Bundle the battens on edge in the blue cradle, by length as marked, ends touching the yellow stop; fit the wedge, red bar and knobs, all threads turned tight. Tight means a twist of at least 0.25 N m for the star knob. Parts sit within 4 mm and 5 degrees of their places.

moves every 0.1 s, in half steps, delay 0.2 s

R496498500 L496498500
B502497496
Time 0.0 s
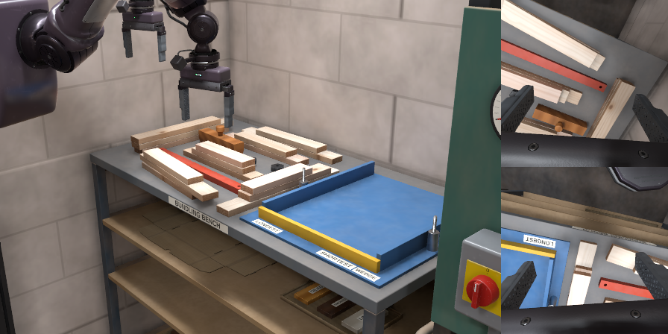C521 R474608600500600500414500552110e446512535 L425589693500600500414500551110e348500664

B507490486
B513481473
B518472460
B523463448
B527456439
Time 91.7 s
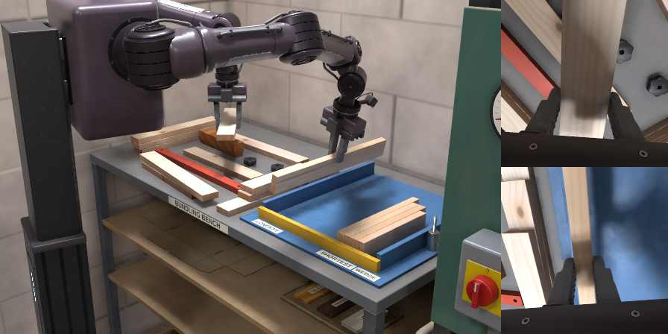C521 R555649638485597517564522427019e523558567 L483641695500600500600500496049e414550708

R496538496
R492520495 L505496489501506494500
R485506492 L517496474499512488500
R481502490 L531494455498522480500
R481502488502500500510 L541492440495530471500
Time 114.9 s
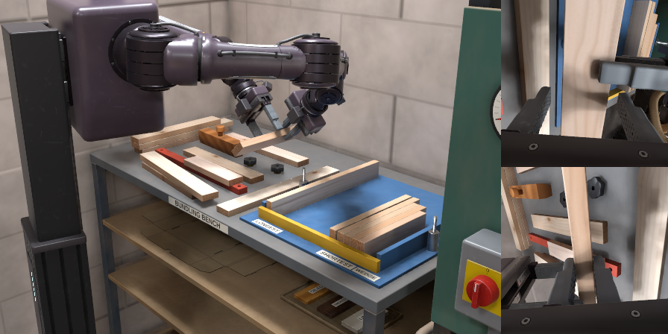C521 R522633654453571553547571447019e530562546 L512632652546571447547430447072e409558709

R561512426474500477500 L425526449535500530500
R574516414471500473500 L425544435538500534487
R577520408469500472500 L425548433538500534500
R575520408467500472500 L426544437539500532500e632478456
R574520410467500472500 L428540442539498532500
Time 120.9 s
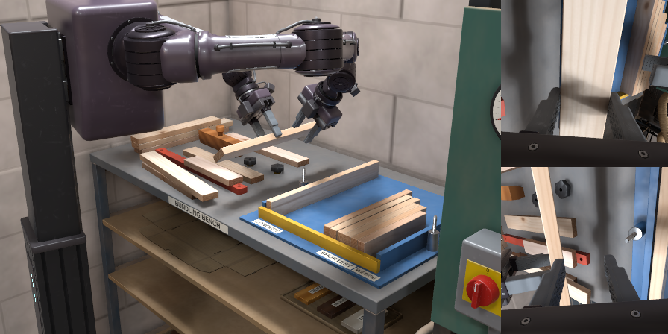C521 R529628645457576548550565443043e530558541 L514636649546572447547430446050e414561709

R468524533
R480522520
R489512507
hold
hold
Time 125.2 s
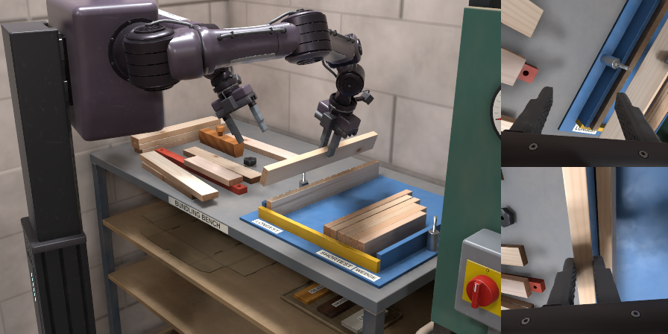C521 R552643638483597519564526428019e525553563 L500635651544589486585454475060e416555708

R507506491 L472518481503458525500e581490475
R500498496 L470518483501456524500e574490470
L468518480497456524500e561490473
L466518478495458524500e556484470
L468514478496458522500e549472471
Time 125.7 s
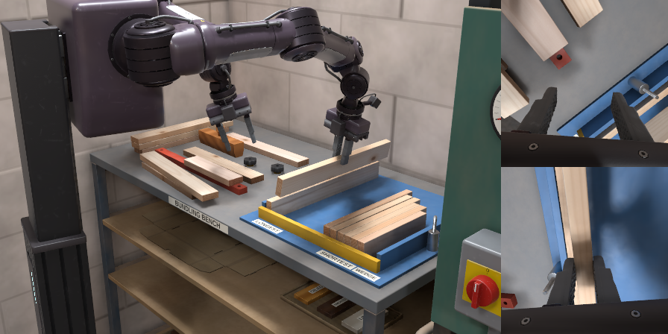C521 R557647635488599513565517426019e523554567 L491641647526597503596474511060e436553702

L468518478494458521500e537482478
L472516479492460521500e528494481
L476512481492468517500e517492488
L481508486495476511500e511490493
L487504490495486506500
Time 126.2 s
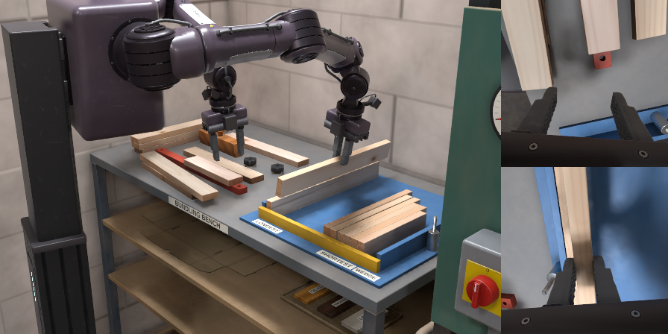C521 R557646635488598513565517426019e523553567 L484645641504600502587495548060e445548696

hold
hold
L498500498500500500500
hold
hold
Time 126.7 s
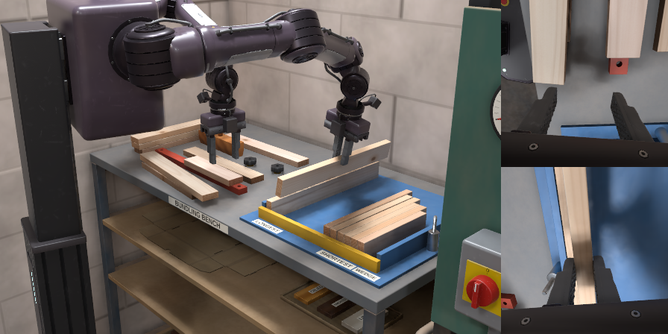C521 R557646635488598513565517426019e523553567 L482646640500600500583500556060e445548696

R496498496
R497498494
hold
R496496496
hold
hold
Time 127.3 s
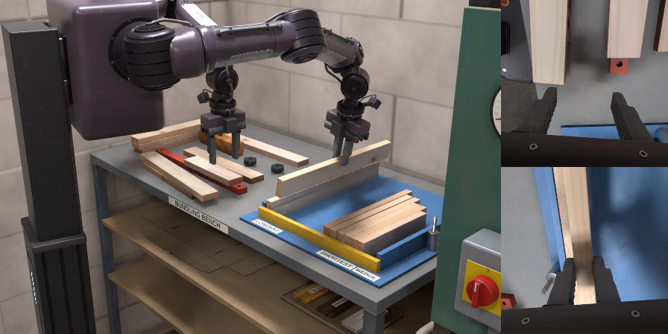C521 R557646635488598513565517426019e524553566 L482647640500600500583500556060e445548696

R496514496504500502500 L481502512
R497532494506500505500 L459504528
R497546494508502505500 L437508543
R497552494508502505500 L421512556
R495544493506500505500 L413514561e399506537
R494530495 L413516561502502500500
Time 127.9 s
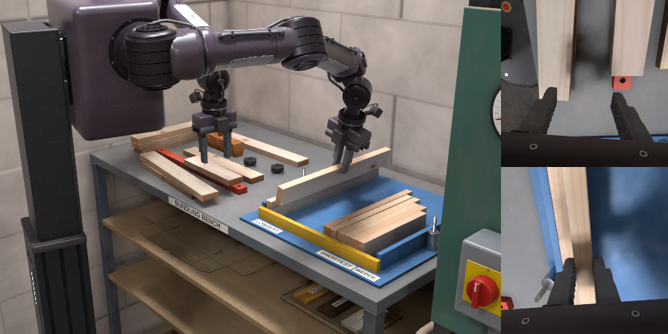C521 R558655634485597517564523427019e524560564 L472648647500600499583500556060e430550704

R491516495 L417526555
R485508492 L428540546
R483502490 L459556528e445542506
R481502490500500502510 L485566508e492544501
R483504486500500504504 L498556498
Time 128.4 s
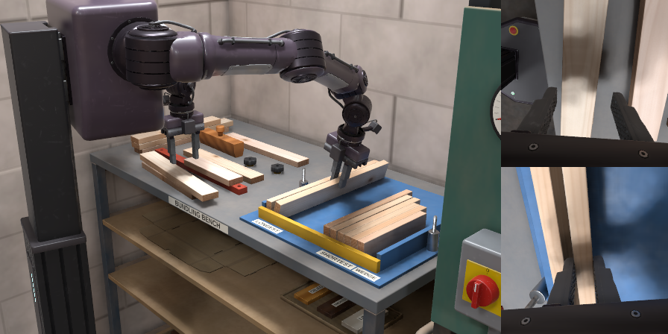C521 R556661634485597519564525427019e525563563 L450657662500600500583500556060e403557709

L500536496500500500460
R483500486498500502500 L496516496500500500460
L496502496500500498460
hold
L500500500500500500460
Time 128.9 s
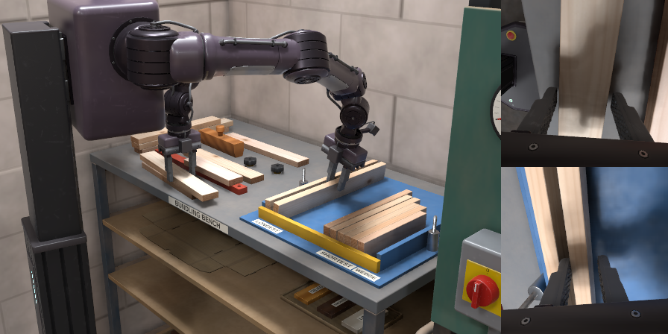C521 R554662632484597519564525427027e526562561 L449668662500600500583500555057e405561709

L502500500500500500490
L500496500500500500490
R500492498 L500476498500500500490
R502484498 L498450498
R502476496 L498422498
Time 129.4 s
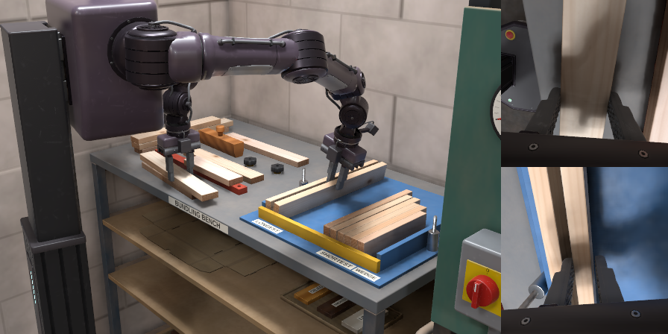C521 R554662632484597519564525427023e525562562 L449667663500600500583500555049e404561709

R501472494500500500520 L502404496502502500500
R498464496 L523410493505516494500
R498458498 L547428491510530487500
R494456499502500502500 L564458489510538481500e536474500
R490452503504500504500 L572482488509542477500
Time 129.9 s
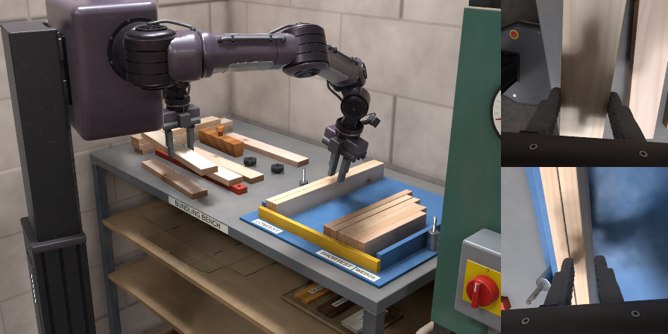C521 R555654633484597519564525427023e526558560 L453646662504600502588496548049e402554709

R479452508507500507500 L574490488507546475500
R468454513513500510500 L572490486505546474500
R460460516515500512500 L570490484503544474500
R458464517517500514500 L572490482501544474500
R457468521518500516500 L574488482499544474500
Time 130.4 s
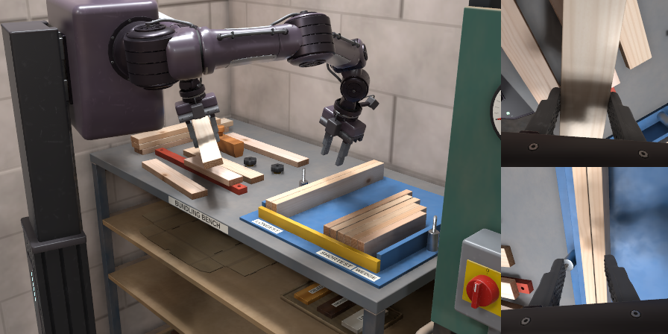C521 R550642635478594526562534429043e528553553 L473641659527596502596473507049e406553709

R455472521518500516500 L572488482495546473500
R453472523518500516500 L571488480493546475500
R453470523518500516500 L570488482491544475500e508506501
R455468521518500516500 L571488480489544475500e516502500
R456470519516500516500 L569488480489544477500
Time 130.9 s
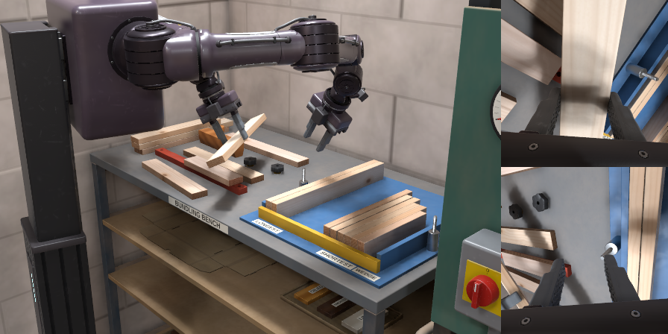C521 R538633642465584541555554437043e530556545 L494639655545587482581451469049e405555709

R457476521517500514500 L565486479486542478500
R459488524515500512500 L559486480486540480500
R467500523509500507500e499514508 L544490485488532485500
R474510519506500505500 L529492489491520491500
R478514516 L513494493494510495500
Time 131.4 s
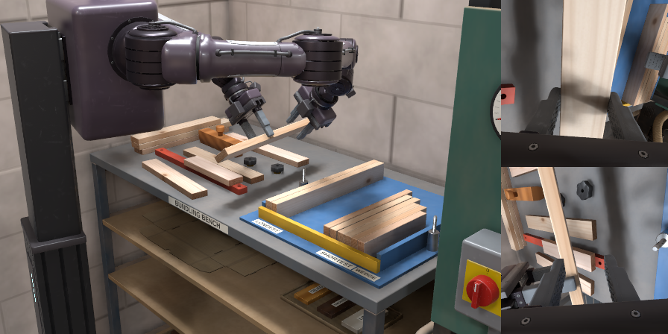C521 R526628649455572552547569446043e530561542 L512636650548574452552432448049e413557709

R483516512
R487512509 L498498498
R491510505 L498498498
hold
hold
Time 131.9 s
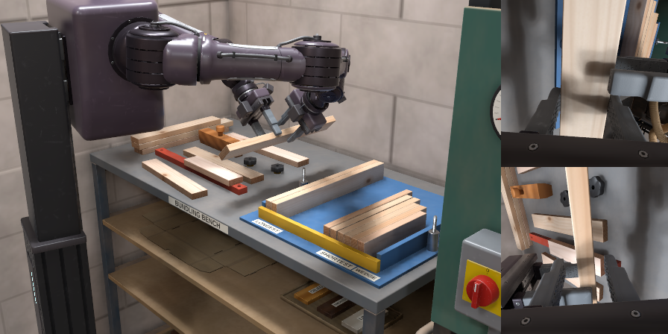C521 R522632653454571553547571447043e530564545 L514636649547571447547429447049e415557709

hold
hold
hold
R498498498500500500472
hold
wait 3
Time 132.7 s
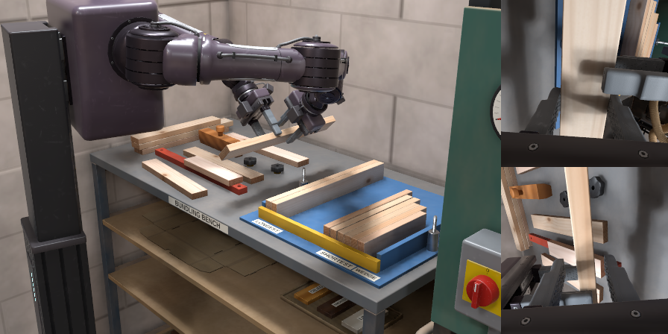C521 R522632654454571553546571447042e530564545 L514636649547571447547429447049e415557709

hold
R496498498
hold
R496498498500500500494 L498500496500500500523
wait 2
L500498498
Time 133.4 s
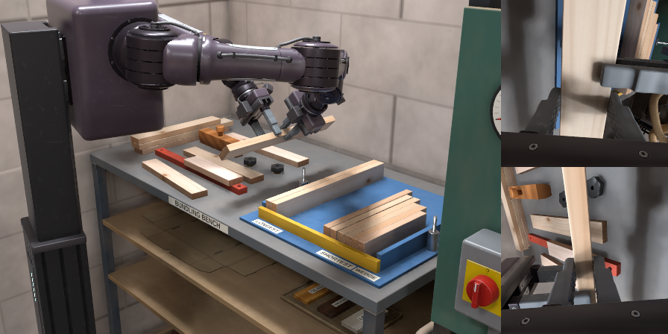C521 R522633654454571553547570446019e530564545 L514636649547570447547429447049e415557709

hold
hold
L492492503
L485478512
R509498489498500498500 L473466523504494500500
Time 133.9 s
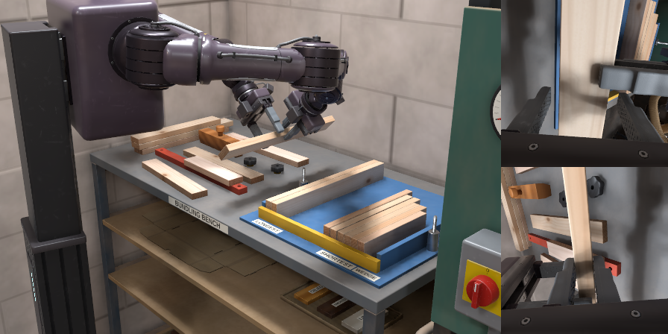C521 R522633654454571553547570446019e530564545 L514636649547571447547429447072e414557709

R525502477491500491500 L458464532508486505500
R546508463482500484500 L455478525511474511500
R566512449474500477500 L460502512512464515500
R581520439471500475500 L466518502514460518487e500492500
R588528435469500472500 L468522498514458520500e518486500
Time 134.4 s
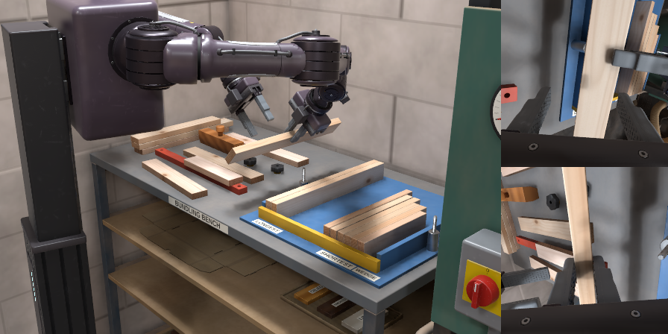C521 R529634648461580545553560440019e530558547 L505629656550576458558435451072e402555709

R586532437469500472500 L468520498512458521500
R579534440469500474500 L464520500510458521500
R564532451474500477500 L462520500508458521500
R544524465484500484500 L460520498506458523500
R523516476491500491500 L460518496503458525500
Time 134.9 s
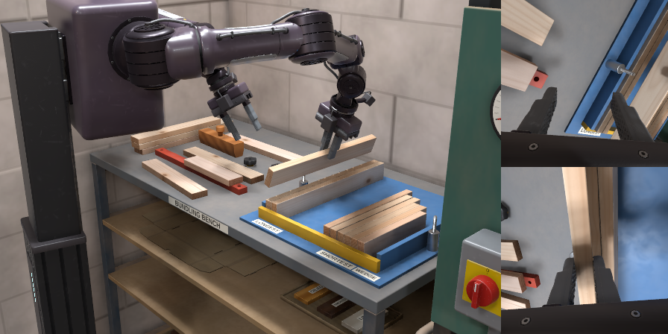C521 R553643632483597519564526427019e527552557 L496635657545588487585453475059e409552709

R507506489 L460518496503458525500
L460520496502458522500e558490486
R498498498500500500500 L458518493500456522500
L458516493495456524500
L458518493493458523500
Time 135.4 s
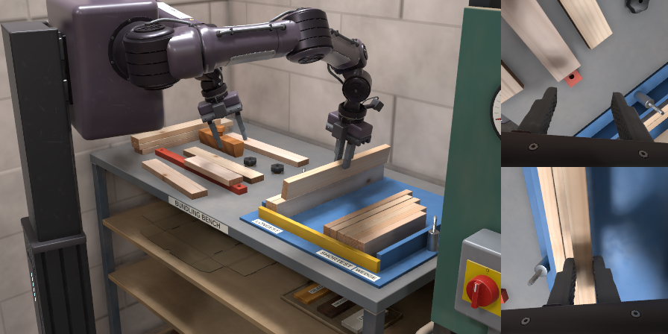C521 R558646629489598513565518426019e526552559 L485641656526597503596474511059e423550706

L460518494494460521500
L463516492492462521500
L469514490492466517500
L477510493495476511500
L485504494497486506500
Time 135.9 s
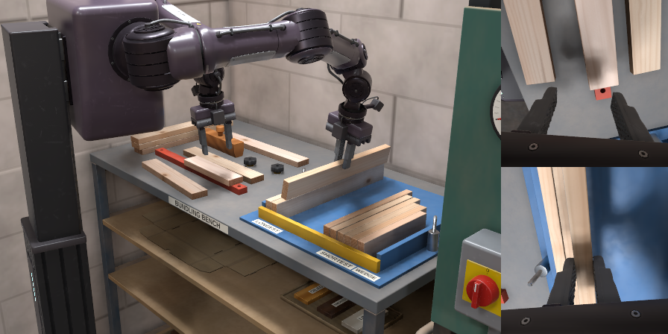C521 R558646629489598513565518426019e526552559 L475646655504600502587495548059e428552705

L492500497
hold
hold
hold
R496514496502500502500 L481502508500500500500
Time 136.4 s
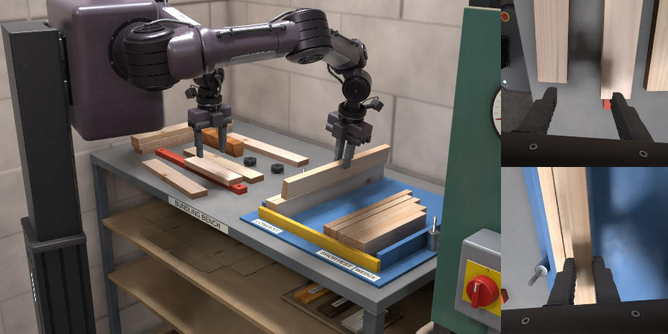C521 R558646629489598513565518426019e526552559 L472647654500600500583500556059e427553705

R497532494506500505500 L460506518e460500512
R497546494508500505500 L438510529498498500500e430504516
R497550494508500505500 L423514538e408510516
R497544494506500505500 L415520543500498500500
R496530496 L419526541
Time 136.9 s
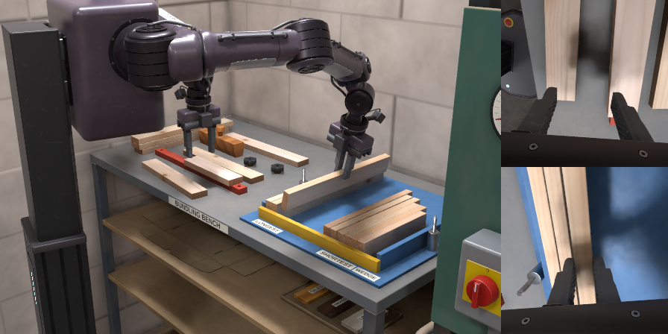C521 R558656628485597518564523427019e527559558 L460650660500600500582500557059e411554709

R491518495 L441548528
R485506492 L468568515
R483504490 L487572505
R485504490500500502510 L498566500
R483504490500500502504 L500550498e518524500
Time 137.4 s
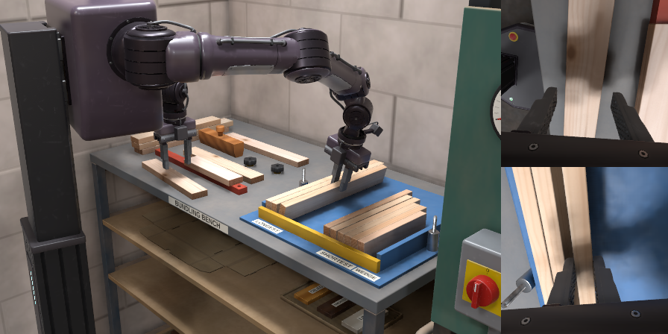C521 R556661628485597519564525427019e527562556 L446664667500600500582500557059e396560709

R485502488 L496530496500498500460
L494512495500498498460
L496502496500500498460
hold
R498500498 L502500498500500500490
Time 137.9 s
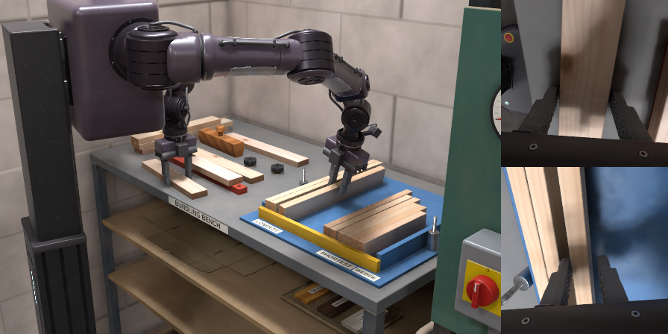C521 R554661626484597519564525427023e528562555 L446672667500600500582500558050e398564709

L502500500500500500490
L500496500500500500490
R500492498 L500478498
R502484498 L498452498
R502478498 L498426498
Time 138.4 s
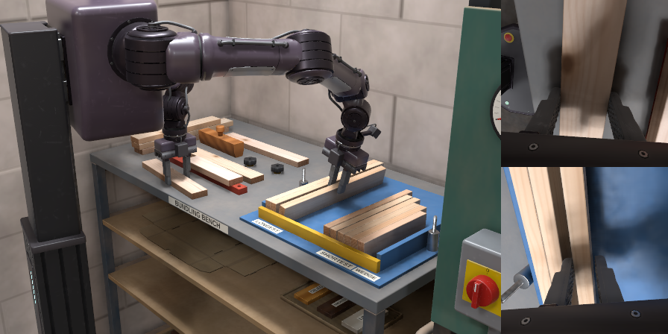C521 R555661626484597519564525427023e528562555 L447671667500600499582500558049e397563709

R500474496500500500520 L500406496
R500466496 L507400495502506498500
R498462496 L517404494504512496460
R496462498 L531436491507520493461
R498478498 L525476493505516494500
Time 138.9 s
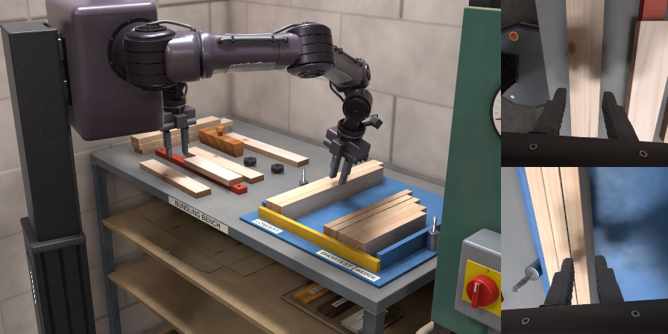C521 R555653627484597519564525427025e528557554 L448647667502600501584497554025e391557708

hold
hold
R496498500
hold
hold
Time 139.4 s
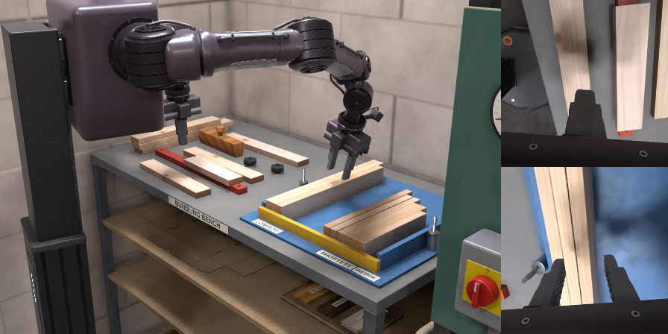C521 R555651627484597519564525427043e528556553 L452644666505600503588494548000e393557709

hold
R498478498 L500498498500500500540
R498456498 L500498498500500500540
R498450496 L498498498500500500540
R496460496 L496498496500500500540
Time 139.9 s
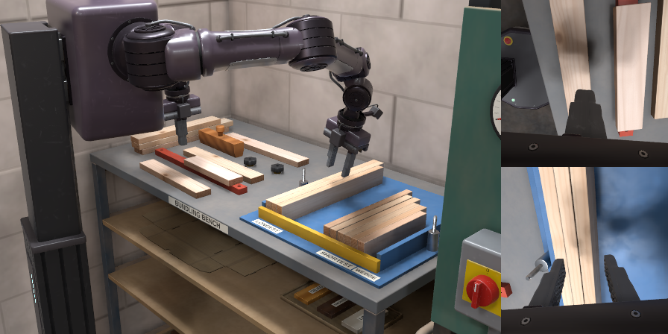C521 R555646627484597519564525427043e528553553 L452644667505600502588495548000e393557709

R498476496 L498498496500500500540
L500500498500500500540
L500500498500500500527
hold
hold
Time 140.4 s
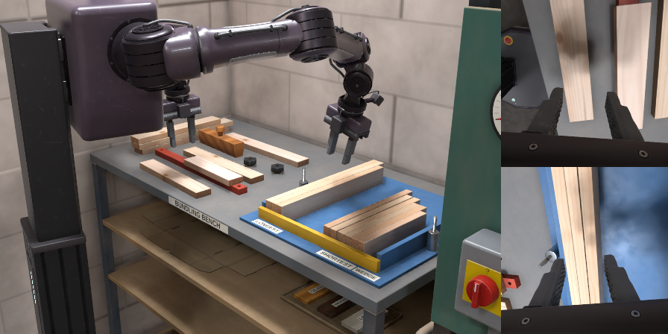C521 R555641627484597519564525427043e528550552 L452644666505600502588495548059e393557709

hold
L490512501500492502500
L483530504500482504500
L479550504497478506500
L481564504495478506500
L488570503498486504500
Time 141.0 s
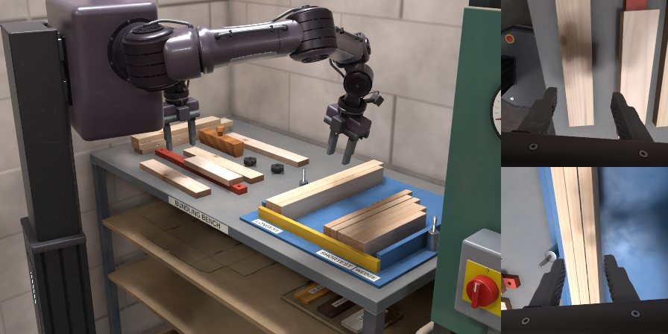C521 R555641627484597519564525427043e528550552 L450649667503600502583497556059e393559708

L492570499500494500500
L496562498
L498552496
L500538496500500500500
L500526498500500500460e520506500
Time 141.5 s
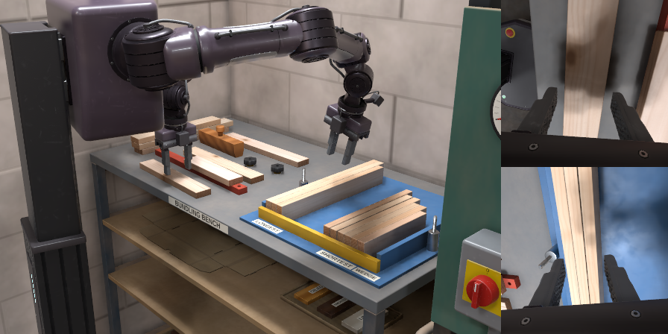C521 R555641627484597519564525427043e528550552 L447668668500600500578500563059e396564709

L498512498500500500460e514498502
L498502498500500500460
hold
L498498498500500500490
L498498498500500500490
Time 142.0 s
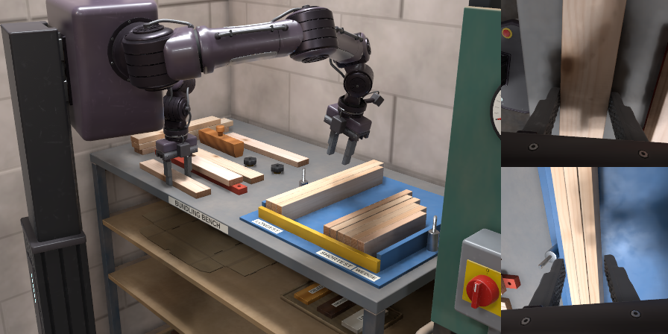C521 R555641627484597519564525427043e528550552 L447673668500600500578500563050e398565709

L498494498500500500490
R494496499502500502500 L500476498
R490494503504500502500 L500450498
R485492506506500505500 L498422498
R483490508508500505500 L500404496
R479490510507500507500 L509398495504506498500
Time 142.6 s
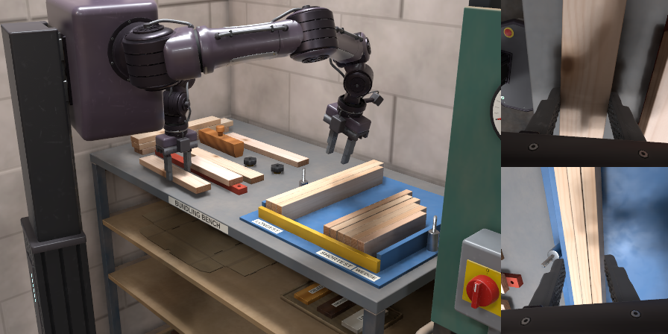C521 R554640628482596521564527428043e529551551 L447665668500600500578500563049e394562709

R476488513509500507500 L521404494507516495500
R474486517511500509500 L543434491507530489500
R474484517511500509500 L564470485510540483500
R470484521513500510500 L572488482510544479500e548490503
R468482521513500511500 L572490482509544477500e536492504
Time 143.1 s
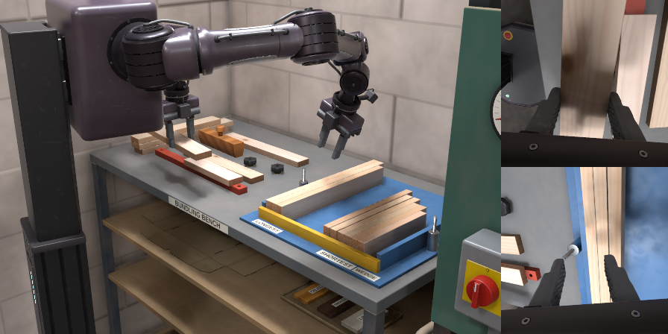C521 R547637632475593529561538430043e529552548 L454643667507600504587492549049e397557709

R466482520513500511500 L571490480507546477500e520500500
R466480520513500511500 L569490480505546476500e512502501
R466482520513500511500 L569490480503544474500
R467482523513500511500 L571490478501544474500
R468482521513500511500 L571490478497544475500
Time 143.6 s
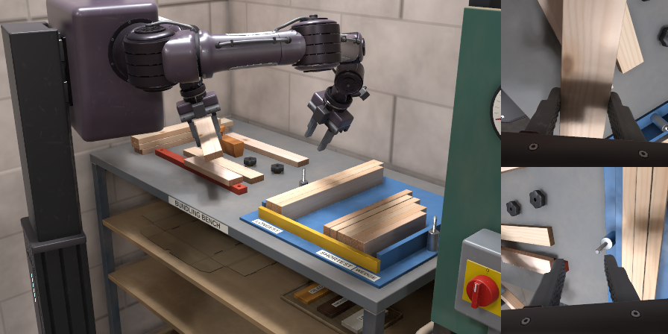C521 R539632639466585539556552436043e530555544 L475641662530595502595470507049e402556709

R470480521515500512500 L569488478495546475500
R468484521513500510500 L567488475494546477500
R468486521513500510500 L567488475493544477500
R472492519509500509500 L567488473489544477500
R474498519507500507500 L567488473486546478500e532504500
